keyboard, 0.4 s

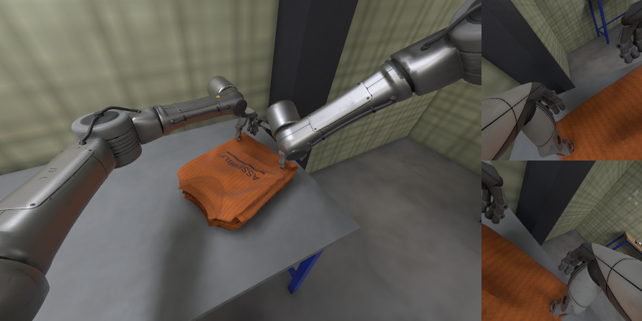R 168 463 513, -3 100 -2, 72 3 70, 61, tips 12 13 134, 25 89 136, 7 90 135, -11 90 132. L 25 463 663, -2 100 -2, -72 -3 -69, 61, tips 12 -13 134, 25 -89 135, 7 -90 135, -12 -90 132. Base. Head 0 42. Camera 1363, 0 67 74, 100 0 0

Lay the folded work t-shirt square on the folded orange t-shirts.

R> d2 r45 w1 i2 l3 z33 thumb -2 -14 -1 index 1 14 -1 middle 0 14 0 ring 0 14 0 L> d2 r45 w1 i2 l2 z33 thumb -2 13 0 index 0 -14 0 middle 0 -14 0 ring 0 -14 -1
